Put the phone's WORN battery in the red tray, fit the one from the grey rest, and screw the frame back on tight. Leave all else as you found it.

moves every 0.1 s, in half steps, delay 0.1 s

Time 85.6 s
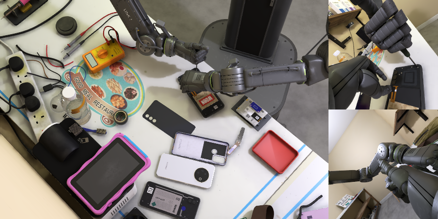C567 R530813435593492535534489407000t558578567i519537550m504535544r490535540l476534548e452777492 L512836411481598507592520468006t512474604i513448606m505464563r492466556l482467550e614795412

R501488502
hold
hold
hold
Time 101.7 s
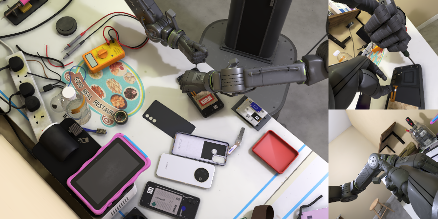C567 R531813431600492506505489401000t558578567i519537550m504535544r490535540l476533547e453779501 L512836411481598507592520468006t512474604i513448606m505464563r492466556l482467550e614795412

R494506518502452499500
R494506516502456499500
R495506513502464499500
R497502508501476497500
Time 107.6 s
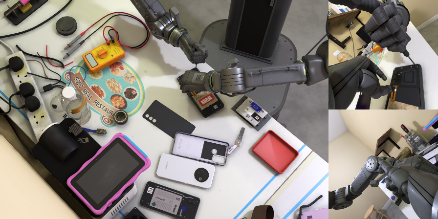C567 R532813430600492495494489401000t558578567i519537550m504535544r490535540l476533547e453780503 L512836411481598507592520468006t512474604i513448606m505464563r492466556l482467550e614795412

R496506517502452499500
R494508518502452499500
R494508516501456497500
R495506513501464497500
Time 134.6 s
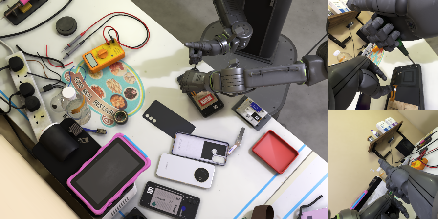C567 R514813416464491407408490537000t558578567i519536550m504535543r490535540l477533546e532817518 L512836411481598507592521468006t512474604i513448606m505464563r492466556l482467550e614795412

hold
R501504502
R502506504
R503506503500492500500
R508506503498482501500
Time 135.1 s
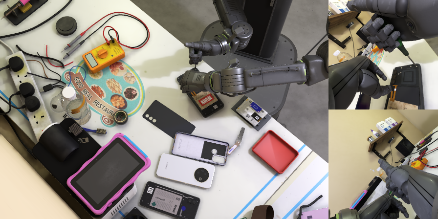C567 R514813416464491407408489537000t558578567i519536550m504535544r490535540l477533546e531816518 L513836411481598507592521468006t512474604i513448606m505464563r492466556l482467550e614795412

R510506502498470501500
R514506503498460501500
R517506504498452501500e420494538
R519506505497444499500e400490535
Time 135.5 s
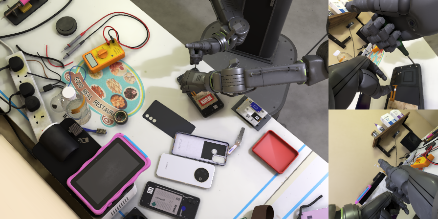C567 R517813416481492402403489519000t558578567i519536550m504535544r490535540l477533546e523816524 L513836411481598507592521468006t512474604i513448606m505464563r492466556l482467550e614795412

R523506508497434499500e382482534
R524506511497428499500e370474531
R526506515497422499500
R527506517497418499500
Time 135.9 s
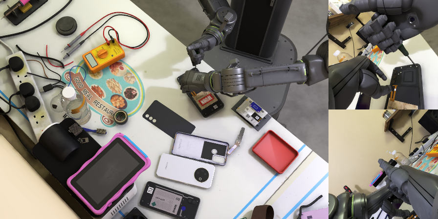C567 R522813416519491402402489482000t558578567i519536550m504535544r490535540l477533546e503812529 L513836411481598507592521468006t512474604i513448606m505464563r492466556l482467550e614795412

R526506520497416499500
R523506523499416498500
R519506525499416498500
R516506523499420498500
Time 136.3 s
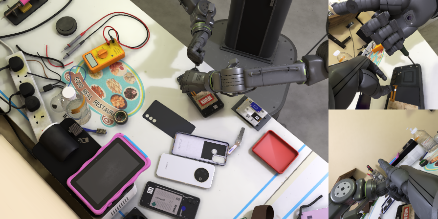C567 R528813420563491423422489438000t558578567i519536550m504535544r490535540l477533546e478802527 L512836411481598507592520468006t512474604i513448606m505464563r492466556l482467550e614795412

R512506523500428500500
R509506522500436500500
R507506521501442497500
R504506520501446497500
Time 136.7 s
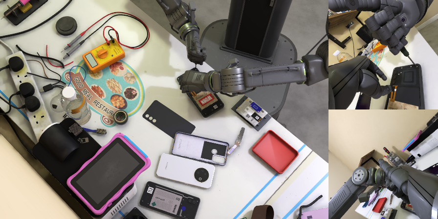C567 R531813424589492454454488412000t558578567i519536550m504535544r490535539l477533546e461790516 L512836411481598507592520468006t512474604i513448606m505464563r492466556l482467550e614795412

R501506519501450497500
R501506519499452498500
R499506518499452498500
R499506518501452497500
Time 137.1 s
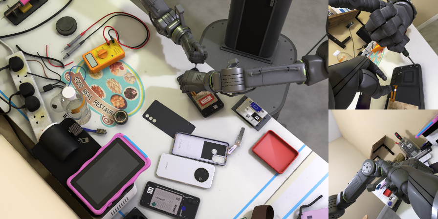C567 R532813428598492482481489403000t558578567i519536550m504535544r490535539l477533546e455783507 L512836411481598507592520468006t512474604i513448606m505464563r492466556l482467550e614795412

R497506519501452497500
R496506517501452497500
R494506518501452497500
R494506518502452499500
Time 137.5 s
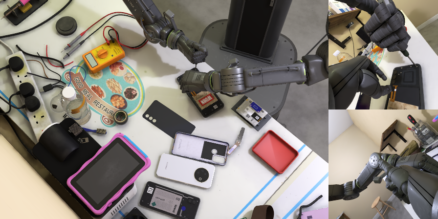C567 R531813432599492509508489401000t558578567i519536550m504535544r490535539l477533546e452779499 L512836411481598507592520468006t512474604i513448606m505464563r492466556l482467550e614795412

R494506516502456499500
R494506511502464499500
R497502508501476497500
R500498506
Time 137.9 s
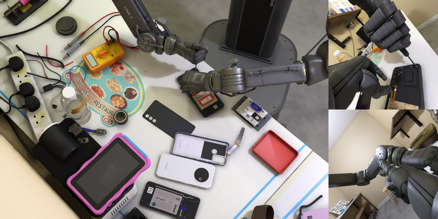C567 R530813435594492532531489406000t558578567i519536550m504535544r490535540l477533546e452777492 L512836411481598507592520468006t512474604i513448606m505464563r492466556l482467550e614795412

R502494504
R501492502
R503492501
hold
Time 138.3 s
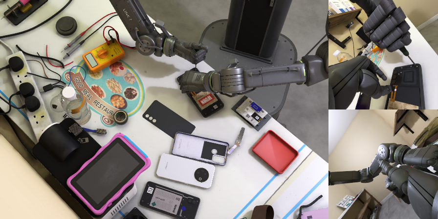C567 R530812435593491535534489407000t558578567i519536550m504535543r490535539l477533546e452777492 L512836411481598507592520468006t512474604i513448606m505464563r492466556l482467550e614795412

hold
hold
R507496486500544500500
R512494471499586498500
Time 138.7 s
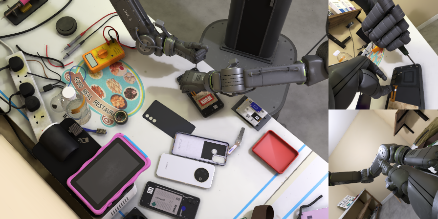C567 R530812435593491534533489406000t558578567i519536550m504535543r490535539l477533546e452777494 L512836411481598507592520468006t512474604i513448606m505464563r492466556l482467550e614795412

R509494464500618500500
R504498464503626501500e560580633
R495502463504628500500
R489504463504628500500
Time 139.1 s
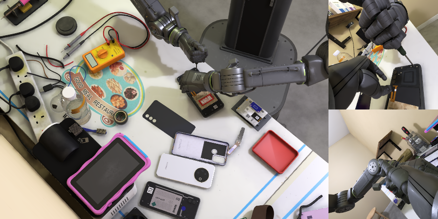C567 R531810426595489470469487406000t558578567i519536550m504535543r490535539l477533546e460789515 L512836411481598507592520468006t512474604i513448606m505464563r492466556l482467550e614795412

R475506467504630500500e693630614
R464506472506632500500e722618578
R458508477506634500500e733598534
R458508483506634498500e736578490
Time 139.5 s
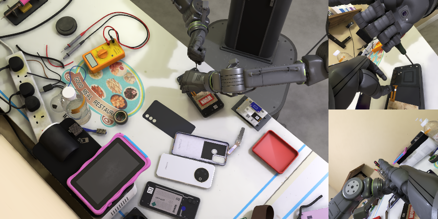C567 R526811418549489414413488452000t558578567i519536550m504535543r490535539l477533546e494809530 L512836411481598507592520468006t512474604i513448606m505464563r492466556l482467550e614795412

R457508490504634498500
R460506497504626498500
R472504501502590499500e650512433
R488504503
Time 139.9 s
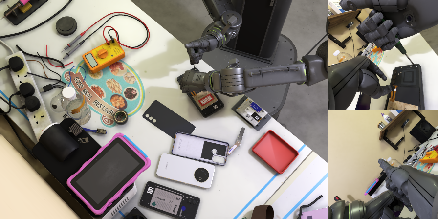C567 R516812416476490403404489525000t558578567i519536550m504535543r490535539l477533546e528817520 L512836411481598507592521468006t512474604i513448606m505464563r492466556l482467550e614795412

hold
R499502503
R499504503
R501504502
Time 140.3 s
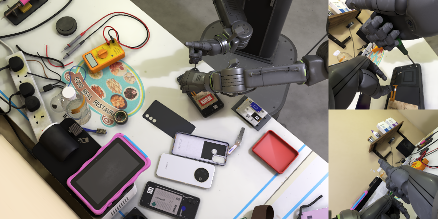C567 R514813416464490407408489537000t558578567i519536550m504535543r490535539l477533546e532816518 L512836411481598507592520468006t512474604i513448606m505464563r492466556l482467550e614795412

hold
R501502502
hold
hold
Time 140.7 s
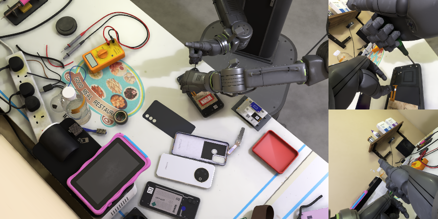C567 R514813416464491407408489537000t558578567i519536550m504535543r490535540l477533546e532816518 L513836411481598507592521468006t512474604i513448606m505464563r492466556l482467550e614795412

hold
R502502504
R502504504
R502506504
R505506502499492498500
R508506503499482498500
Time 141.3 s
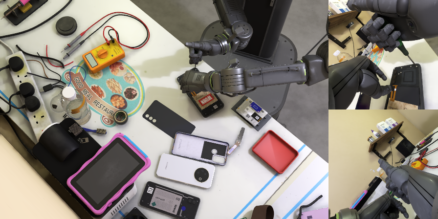C567 R514813416464491407408489537000t558578567i519536550m504535543r490535540l477533546e532816519 L513836411481598507592521468006t512474604i513448606m505464563r492466556l482467550e614795412

R512506502499470498500
R514506503497460499500
R519504503497452499500e418496537
R522504506497444499500e397490534
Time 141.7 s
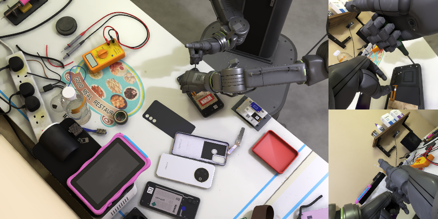C567 R517813416482492402402489519000t558578567i519536550m504535544r490535540l477533546e523816524 L513836411481598507592521468006t512474604i513448606m505464563r492466556l482467550e614795412

R523504508497436499500
R524506511497428499500
R526506515499422498500
R527506517499418498500
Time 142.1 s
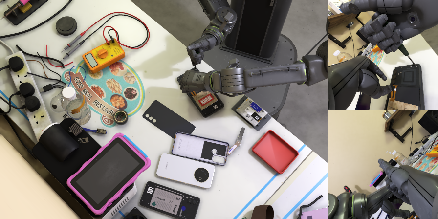C567 R522813416519491402402489482000t558578567i519536550m504535544r490535540l477533546e503812530 L512836411481598507592521468006t512474604i513448606m505464563r492466556l482467550e614795412

R526504520499416498500
R523504523499416498500
R519504525499416498500
R517506525499420498500
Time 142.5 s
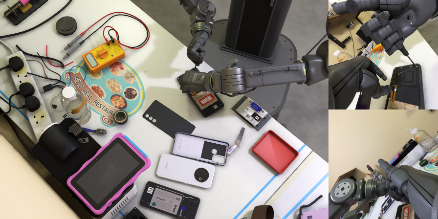C567 R528813420563491423422489438000t558578567i519536550m504535543r490535540l477533546e478802527 L512836411481598507592520468006t512474604i513448606m505464563r492466556l482467550e614795412

R513506525502428499500
R509506522502436499500
R507506521502442499500
R504506520501448497500
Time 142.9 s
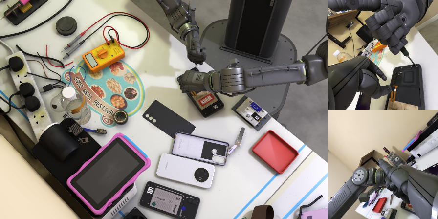C567 R531813424589492454454488412000t558578567i519536550m504535543r490535540l477533546e461790516 L512836411481598507592520468006t512474604i513448606m505464563r492466556l482467550e614795412

R502506521501450497500
R501506519501452497500
R499506518501452497500
R499506518501452497500
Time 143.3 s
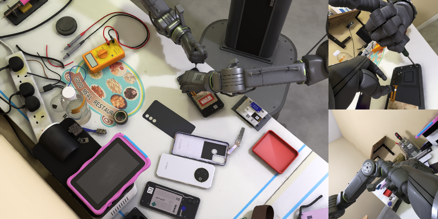C567 R531813428598492482481488403000t558578567i519536550m504535543r490535540l477533546e455783507 L512836411481598507592520468006t512474604i513448606m505464563r492466556l482467550e614795412

R497506519502452499500
R497506519502452499500
R494506518502452499500
R494506518501452497500
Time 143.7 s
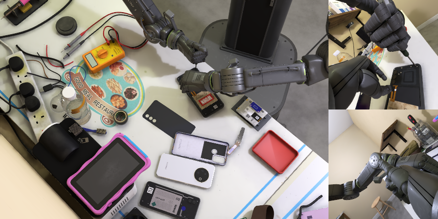C567 R531813432599492509508489401000t558578567i519536550m504535543r490535540l477533546e452779499 L512836411481598507592520468006t512474604i513448606m505464563r492466556l482467550e614795412

R494506516502458499500
R495506513502464499500
R497502508502476499500
R500498504
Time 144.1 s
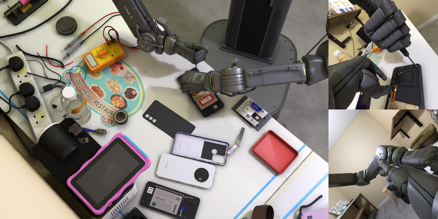C567 R530813435594492532531489406000t558578567i519536550m504535543r490535540l477533546e452777492 L512836411481598507592520468006t512474604i513448606m505464563r492466556l482467550e614795412

R499494503
R501490502
hold
R503494503
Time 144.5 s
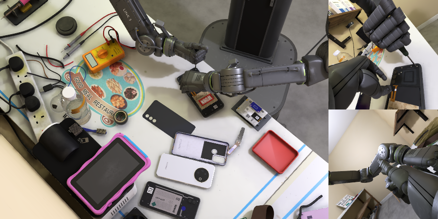C567 R530812435593492535534489407000t558578567i519536550m504535543r490535539l477533546e452776492 L512836411481598507592520468006t512474604i513448606m505464563r492466556l482467550e614795412

hold
hold
R507496486499544498500
R512494471499586498500
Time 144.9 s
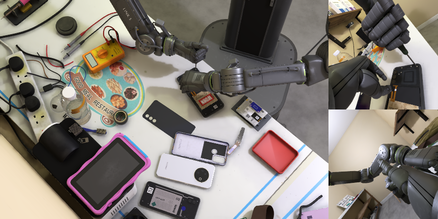C567 R530812434595491530529489405000t558578567i519536550m504535543r490535539l477533546e452777494 L512836411481598507592520468006t512474604i513448606m505464563r492466556l482467550e614795412

R511494463499618498500
R506498463503626501500e559582631
R497502462504628500500
R487504464504628500500
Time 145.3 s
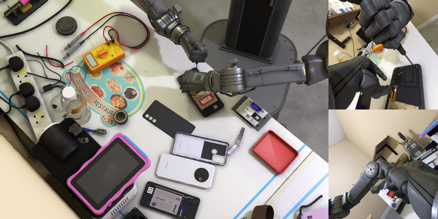C567 R531810425592489462460487409000t558578567i519536550m504535543r490535540l477533546e460789515 L512836411481598507592520468006t512474604i513448606m505464563r492466556l482467550e614795412

R475506467504630500500
R466508471506632500500
R459508476506634500500e734598536
R455508482506634498500e734576489
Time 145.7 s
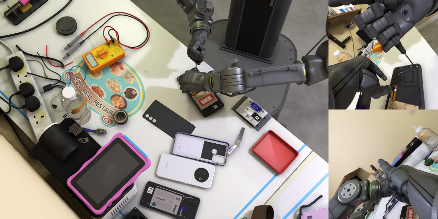C567 R525811418540489409409488461000t558578567i519536550m504535543r490535540l477533546e494809530 L512836411481598507592520468006t512474604i513448606m505464563r492466556l482467550e614795412

R455506491504634498500e723554448
R460506497504626498500e709532423
R475504502502590499500e650514433
R490504502
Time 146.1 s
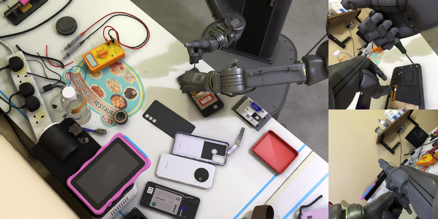C567 R515812416471491405405489530000t558578567i519536550m504535543r490535539l477533546e528817520 L513836411481598507592521468006t512474604i513448606m505464563r492466556l482467550e614795412

R497504503
hold
R499504503499502498500
R501504502
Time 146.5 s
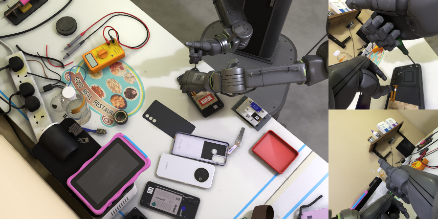C567 R514813416464491407408489537000t558578567i519536550m504535543r490535539l477533546e532817518 L512836411481598507592520468006t512474604i513448606m505464563r492466556l482467550e614795412

hold
hold
hold
R499504503
R502506504500498500500
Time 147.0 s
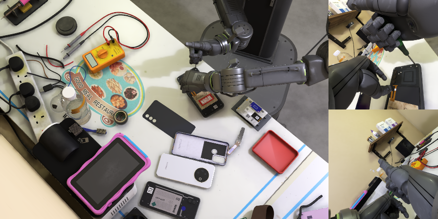C567 R514813416464491407408489537000t558578567i519536550m504535543r490535540l477533546e532817518 L512836411481598507592521468006t512474604i513448606m505464563r492466556l482467550e614795412

R503506503500490500500
R507506501500480500500
R510506502498470501500
R514504503497462499500
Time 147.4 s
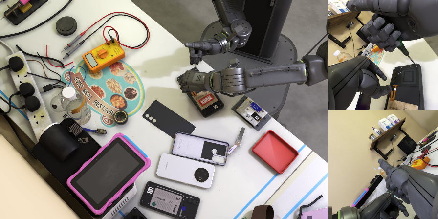C567 R516813416473492404405489528000t558578567i519536550m504535543r490535540l477533546e529816521 L513836411481598507592521468006t512474604i513448606m505464563r492466556l482467550e614795412

R517504504497452499500e420494536
R520504507498444501500e397490534
R523506508498434501500e378482534
R524506511498428501500e370472531
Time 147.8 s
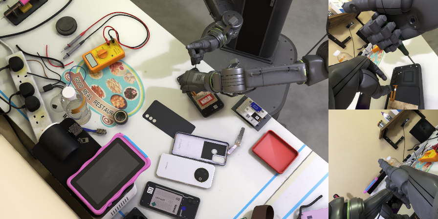C567 R520813416503492400401489498000t558578567i519536550m504535543r490535540l477533546e514815527 L513836411481598507592521468006t512474604i513448606m505464563r492466556l482467550e614795412

R526506515499422498500e360462522
R525504518499418498500
R526504520497416499500
R523504523497414499500
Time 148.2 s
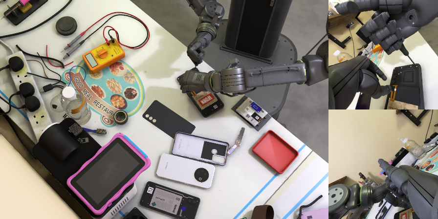C567 R526813418547491412412489454000t558578567i519536550m504535543r490535540l477533546e490808530 L512836411481598507592521468006t512474604i513448606m505464563r492466556l482467550e614795412

R521506524499416498500
R517506525500420500500
R512506523502428499500
R509506522502436499500
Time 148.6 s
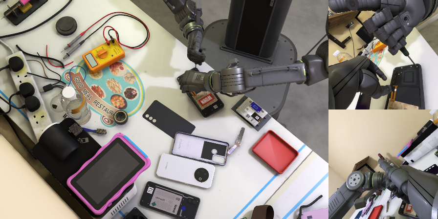C567 R530813423582491443443488419000t558578567i519536550m504535543r490535540l477533546e468796522 L512836411481598507592520468006t512474604i513448606m505464563r492466556l482467550e614795412

R507506521502442499500
R504506520501448497500
R502506521501450497500
R501506519501452497500
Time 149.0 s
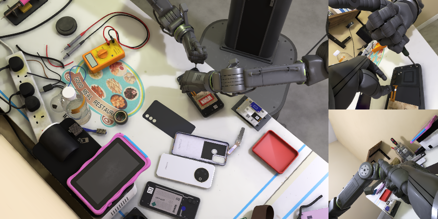C567 R531813427595492471471489405000t558578567i519536550m504535543r490535540l477533546e457786512 L512836411481598507592520468006t512474604i513448606m505464563r492466556l482467550e614795412

R500506520501452497500
R499506518501452497500
R497506519501452497500
R497506519502452499500
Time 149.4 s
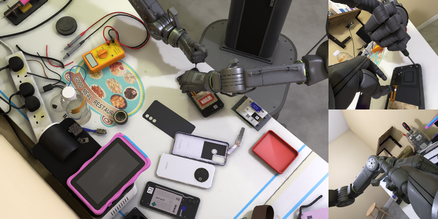C567 R531813431600491499498489401000t558578567i519536550m504535543r490535540l477533546e453780503 L512836411481598507592520468006t512474604i513448606m505464563r492466556l482467550e614795412

R496506517502452499500
R494506518502452499500
R494506516502456499500
R495506513502464499500
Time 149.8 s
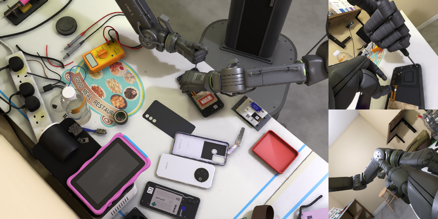C567 R530813434596492526525489404000t558578567i519536550m504535543r490535540l477533546e452777495 L512836411481598507592520468006t512474604i513448606m505464563r492466556l482467550e614795412

R497502508501476497500
R498498505
R502494504
R501490502
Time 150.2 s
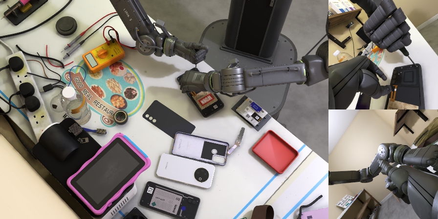C567 R530813435593492535534489407000t558578567i519536550m504535543r490535539l477533546e452777492 L512836411481598507592520468006t512474604i513448606m505464563r492466556l482467550e614795412

hold
hold
hold
hold
R510496487500544500500
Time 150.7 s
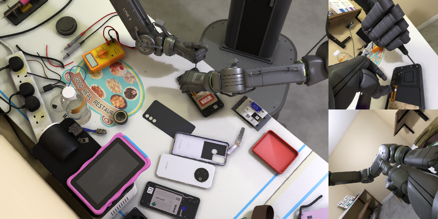C567 R530812435593491535534489407000t558578567i519536550m504535543r490535539l477533546e452776492 L512836411481598507592520468006t512474604i513448606m505464563r492466556l482467550e614795412

R513494473499586498500
R511494463500618500500
R503498462503626501500e559580631
R497502462504628500500
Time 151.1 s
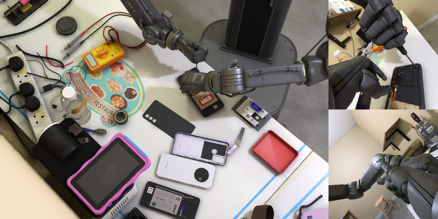C567 R531810429599489488487487402000t558578567i519536550m504535543r490535539l477533546e456784509 L512836411481598507592520468006t512474604i513448606m505464563r492466556l482467550e614795412

R487504464504628500500
R475506467504630500500
R464508472506632500500e722618578
R459508476506634500500e733598534
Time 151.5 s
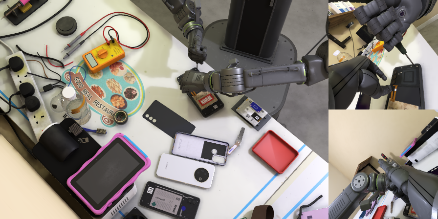C567 R528810420565488425424488436000t558578567i519536550m504535543r490535539l477533546e484805529 L512836411481598507592520468006t512474604i513448606m505464563r492466556l482467550e614795412

R457508481506634498500e734578489
R457506490504634498500e726556449
R460506497504626498500e710532423
R473504503502590499500e650512435
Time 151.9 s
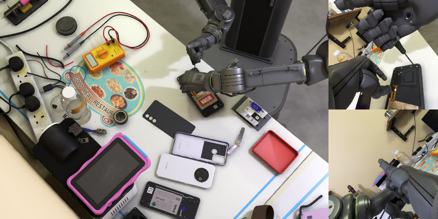C567 R518811416493490401401489508000t558578567i519536550m504535543r490535539l477533546e521816523 L512836411481598507592520468006t512474604i513448606m505464563r492466556l482467550e614795412

R488504503501548497500
R497504503
R499504503
R499504503
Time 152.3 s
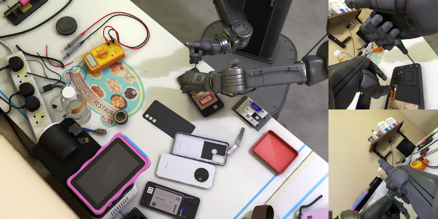C567 R514812416464491407408489537000t558578567i519536550m504535543r490535539l477533546e532816518 L512836411481598507592521468006t512474604i513448606m505464563r492466556l482467550e614795412

R501504502
hold
hold
hold
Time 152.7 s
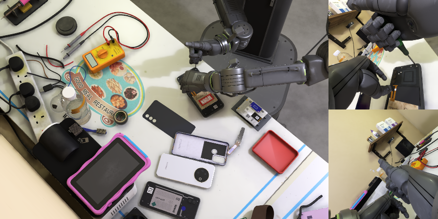C567 R514813416464491407408489537000t558578567i519536550m504535543r490535539l477533546e532816518 L513836411481598507592521468006t512474604i513448606m505464563r492466556l482467550e614795412

R499504503
R502506504500498500500
R503506503500490500500
R507506501500482500500
R510506502498470501500
